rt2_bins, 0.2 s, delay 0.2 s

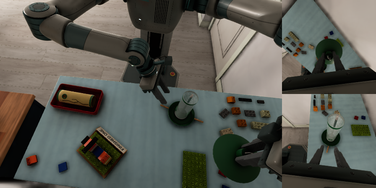R 528 155 123, 3 48 -88, 100 -4 1, 46. L 735 394 276, 0 0 -100, 91 -42 0, 31. Camera 868 134 725, -47 -12 -87, -26 97 1

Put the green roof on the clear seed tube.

0 128 133 109 131 127 124 209 105 111 128 128 128 128 255
